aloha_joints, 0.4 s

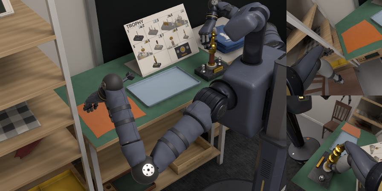R joints 70 58 -51 76 118 -109 -54, 471 -347 941, -34 3 -94, 5 100 2, 32, tips 14 23 124, 24 70 125, 5 70 125, -10 43 56, -22 41 51. L joints 5 70 36 119 76 -100 17, 407 454 1009, 0 0 -100, -100 0 0, 96, tips 15 12 123, 21 -106 124, 4 -106 125, -13 -107 122, -28 -104 102. Torso joints 581. Base. Camera -546 1112 1918, 59 -55 -59, -71 -70 -6
[0.088, 1.221, 0.630, 2.082, 1.331, -1.750, 0.292, 1.00, 0.015, 0.012, 0.123, 0.021, -0.106, 0.124, 0.004, -0.106, 0.125, -0.013, -0.107, 0.122, -0.028, -0.104, 0.102, 1.216, 1.015, -0.895, 1.321, 2.064, -1.904, -0.947, 0.34, 0.014, 0.023, 0.124, 0.024, 0.070, 0.125, 0.005, 0.070, 0.125, -0.010, 0.043, 0.056, -0.022, 0.041, 0.051, 0.581, 0.000, 0.000, 0.000]

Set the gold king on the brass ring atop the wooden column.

[0.089, 1.221, 0.631, 2.084, 1.332, -1.752, 0.294, 1.00, 0.015, 0.012, 0.123, 0.021, -0.106, 0.124, 0.004, -0.106, 0.125, -0.013, -0.107, 0.122, -0.028, -0.104, 0.102, 1.119, 1.168, -0.843, 1.480, 2.081, -1.643, -0.693, 0.19, 0.017, 0.058, 0.111, 0.021, 0.051, 0.119, 0.005, 0.052, 0.118, -0.011, 0.042, 0.056, -0.021, 0.041, 0.051, 0.580, 0.000, 0.000, 0.000]
